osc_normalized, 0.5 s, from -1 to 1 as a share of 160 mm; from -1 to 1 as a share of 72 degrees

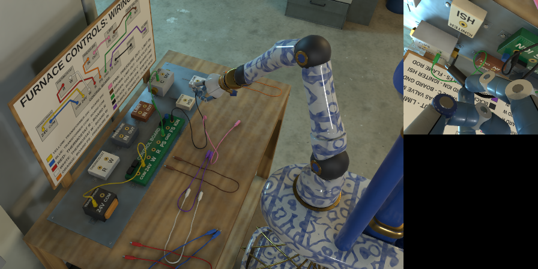R 601 -202 985, 75 -4 -66, 5 100 0, 13, tips 0 29 102, 7 -2 141, -8 -2 141. Base. Camera 127 798 2071, 26 -58 -77, -91 -42 1

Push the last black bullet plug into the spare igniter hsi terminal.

[0.200, -0.106, -0.016, 0.461, -0.077, -0.481, 0.81, 0.000, 0.000, 0.000, 0.000, 0.000, 0.000, 0.000, 0.000, 0.000, 0.000, 0.000, 0.000]
